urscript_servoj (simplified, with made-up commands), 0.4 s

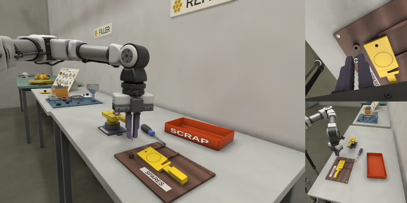R joints -51 98 89 131 83 86 -142, 586 -88 87, -1 1 -100, 89 -46 -1, 8. Torso joints 625. Base. Camera 237 -450 285, 76 62 -19, 64 -77 4
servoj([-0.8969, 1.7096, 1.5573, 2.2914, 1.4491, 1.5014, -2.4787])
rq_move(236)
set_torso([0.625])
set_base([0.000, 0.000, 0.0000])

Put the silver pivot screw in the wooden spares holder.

servoj([-0.8969, 1.6664, 1.5851, 2.2977, 1.5046, 1.5043, -1.7855])
rq_move(255)
